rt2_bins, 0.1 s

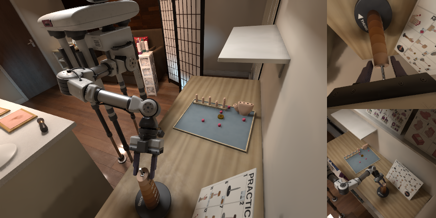R 733 -383 209, 27 -63 -73, 92 39 0, 50. Base. Camera 1012 -512 680, -57 56 -60, 76 63 -14

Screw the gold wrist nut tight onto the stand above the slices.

0 126 133 133 128 129 128 139 128 128 128
